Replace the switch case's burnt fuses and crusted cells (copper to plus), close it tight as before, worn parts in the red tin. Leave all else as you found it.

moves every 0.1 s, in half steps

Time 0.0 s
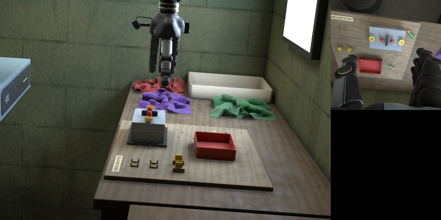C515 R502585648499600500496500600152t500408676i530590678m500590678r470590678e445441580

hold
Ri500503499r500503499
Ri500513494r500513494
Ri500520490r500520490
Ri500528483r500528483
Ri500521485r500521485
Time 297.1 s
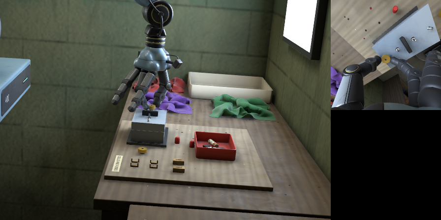C515 R494612665500600500439500420023t500476675i530615665m500522678r470626655e417460641

R500494500501394498500t500499500m500500499
R499498502501396498500t500498500m500501499
R498500499498396499500t500496500m500503500
R500500500498394499500t500497500m500503500
R500500500500392500500
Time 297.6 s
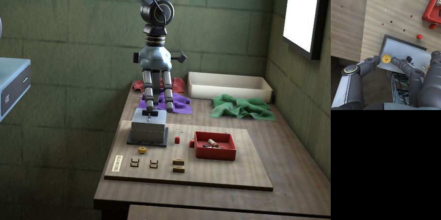C515 R494612666500600499531499405029t500473675i530620661m500525677r470626655e426455631

R501498498500392500500t500498500i500502499m500502500
R499498497500392500500i500503497m500502501r500499501
R498500499500392500500t500498501i500503497m500502501
R500500500500394500500i500503497m500502501
R501500498500394500500i500503497
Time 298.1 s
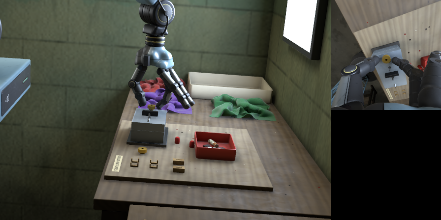C515 R494612666500600500596499472034t500470676i530619662m500527678r470625656e435453621

R500498500500392500500
R500500500500392500500
R501498498500392500500i500503497
R501500498500394500500i500503497
R501500498500394500500
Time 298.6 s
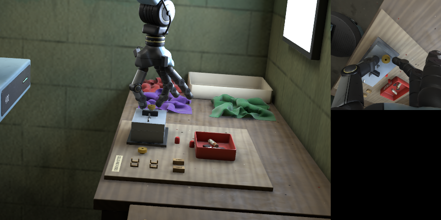C515 R494612666500600500577500564034t500470676i530616664m500527678r470625656e444452612

R500500500500392500500i500505496
R500500500500392500500e531504467
R499500497500394500500
R498500499500394500500i500505496
R501500498498392499500i500505496
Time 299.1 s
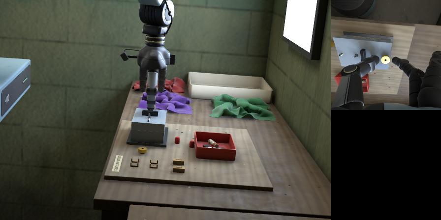C515 R494612666500600500490500600034t500470676i530622660m500527678r470625656e453454603

R502500501498392499500
R500500500500392500500
R500500500500394500500
R501500498500396500500i500502498
R500500500500398500500
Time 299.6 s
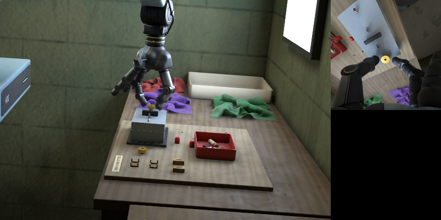C515 R494612666500600500412500548034t500470676i530623659m500527678r470625656e463457593

R500500500500398500500
R499500497500398500500
R500500500500398500500i500503497
R500500500500400500500
R500502500500400500500
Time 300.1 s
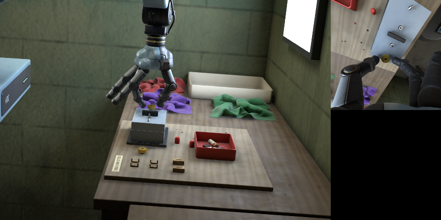C515 R494612666500600500408500460034t500470676i530623659m500527678r470625656e473463583

R498506499500402500500
R500508500500402500500
R500508500500430500500
R500510500500468500500
hold
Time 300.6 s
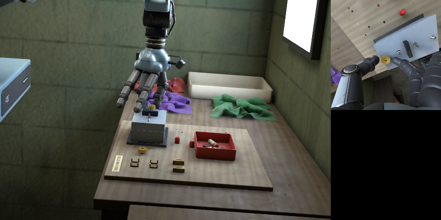C515 R494613666500600500447500415034t500470676i530622659m500527678r470625656e480471577

hold
R500498500t500501500i500502498
R498492499t500504500m500496500
R498494499t500508500m500493500
Rt500505500m500490500
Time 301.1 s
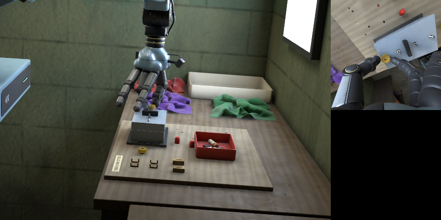C515 R494612666500600500446500416025t500475676i530621660m500523678r470625656e480470577

Rt500505500m500495500
Rt500501500m500499500
Rt500506498i500502498m500492497r500497502
Rt500511496i500498501m500483493r500493506
R500502500t500514495i500503497m500479492r500502498
Ri500503497m500480492r500502498
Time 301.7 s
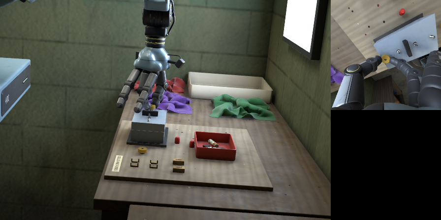C515 R494613666500600500446500416019t500477676i530618663m500520678r470621660e480470577

Ri500504497r500504497
hold
Rr500502499
Ri500503497
hold
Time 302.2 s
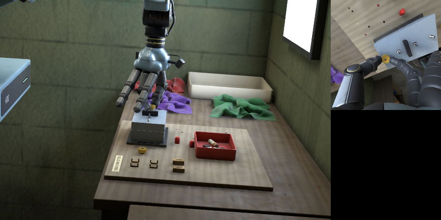C515 R494613666500600500446500416019t500478675i530619662m500519678r470625657e480470577

hold
hold
hold
R500500500500540500500
R500500500500580500500
R500500500500598500500
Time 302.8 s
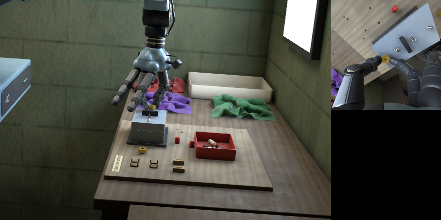C515 R494613666500600500426500433019t500478675i530618663m500519678r470625657e477467580

R501500498500600500500
R501500498500600500500
R499500497500602500500
R499500497500602500500
R499500497499604502500
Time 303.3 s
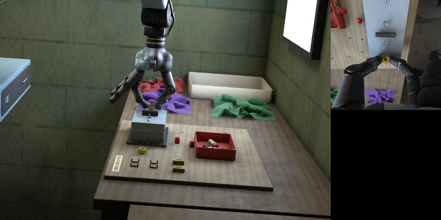C515 R494613666500600500402500518019t500477676i530618663m500519678r470625657e467460589

R499500497499604502500
R497500497499604502500
R496500499500604500500
R496500499500606500500
R496500499500608500500
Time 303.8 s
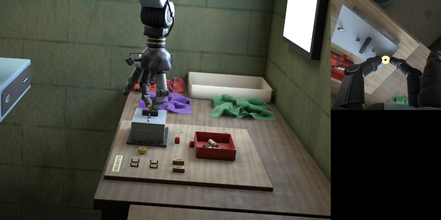C515 R495613666500600500457500590019t500477676i530618663m500519678r470625657e458456599

R496500499501608503500
R496500499501608503500
R494500500500608500500
R494500500500608500500
R496500501500608500500
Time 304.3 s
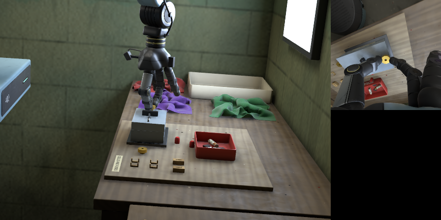C515 R495613665500600500551500586019t500478675i530618663m500519678r470625657e448453608

R496500501501608503500
R495500502499606502500
R495500502500606500500
R495500502500608500500
R495500502502608501500
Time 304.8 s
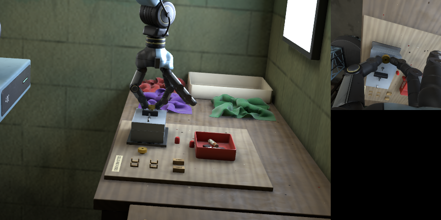C515 R494613665500600500600500506018t500478675i530618663m500520678r470625657e440453617

R497500503502608501500
R497500503500608500500
R497502503499608502500
R497502503499606502500
R497500503500606500500
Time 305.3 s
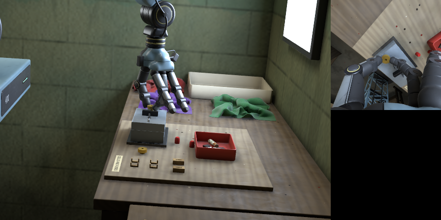C515 R494613665500600500561500421018t500478675i530618663m500520678r470625657e431454627

R499500504500608500500
R499502504500608500500
R499502502499606502500
R497502501500604500500
R499502502500604500500
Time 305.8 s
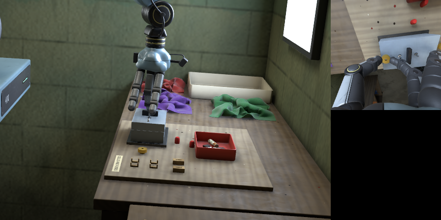C515 R494613665500600500469500405018t500478675i530618663m500520678r470625657e421458637

R497502501500604500500e458524544
R499502502499602502500
R498502499500572500500
R498502499500534500500
hold
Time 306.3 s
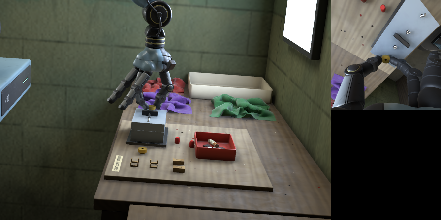C515 R494613666500600500414500448018t500478675i530618663m500520678r470625657e413462645

hold
R498500499t500511496i500503497m500482493r500503497
R498498499500492500500t500505498i500502499m500492497r500501499
R500494500500458500500t500500499i500501500m500500501r500501500
R500492500500420500500t500499500m500501500r500500501
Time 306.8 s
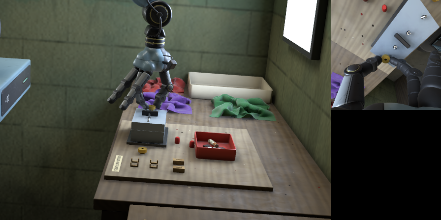C515 R494613666500600500421500439020t500477675i530618663m500520678r470625657e414461644

R501490498500400500500
R501494498500396500500t500499500m500501499
R500498500500396500500t500498500m500502499
R500500500500394500500t500494500i500502498m500506500
R500500500501392498500i500505496m500506500
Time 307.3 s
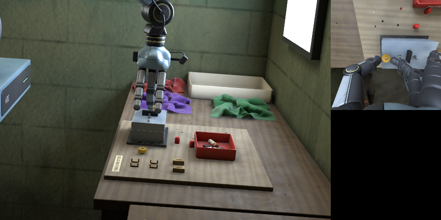C515 R494612666500600500502500400026t500475675i530617664m500523677r470624658e423456633

R500498500501392498500t500495500i500506495
R501498498500392500500i500505496r500501499
R501498498500392500500i500505495
R501500498500394500500
R500500500500394500500i500503497
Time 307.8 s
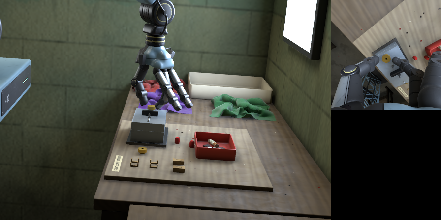C515 R494611665500600500584500446035t500470675i530621661m500528678r470624658e433453623

R500500500500392500500i500505496
R500500500500392500500
R498498499500394500500
R500498500500394500500i500501499
R501500498500392500500
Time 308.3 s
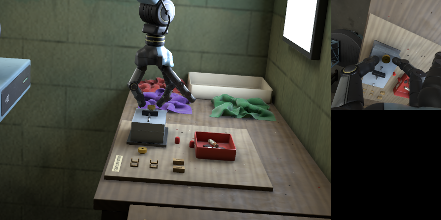C515 R494611666500600500592500539035t500470675i530625657m500528678r470624658e442452614

R501500498500392500500
R499500497500394500500
R498500499500394500500
R500500500500392500500
R502500501500392500500e532508469
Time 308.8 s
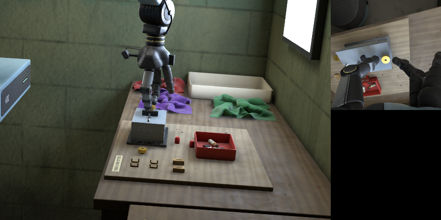C515 R494611666500600500519500598035t500470675i530625657m500528678r470624658e451453604

R501500498500392500500
R498500499500394500500
R501500498500394500500
R501500498500394500500
R500500500500394500500
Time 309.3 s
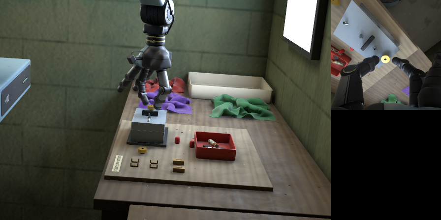C515 R494611665500600500430500571035t500470675i530625657m500528678r470624658e460456595

R500500500500396500500
R500500500501398498500
R500502500501398498500
R500500500500398500500
R500500500500400500500
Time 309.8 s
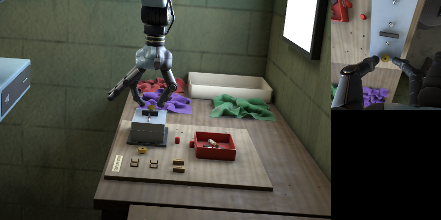C515 R494611666500600500401500485035t500470675i530625657m500528678r470624658e470461586

R501502498500402500500
R498504499500402500500
R500508500500402500500
R500510500500430500500
R500510500500468500500
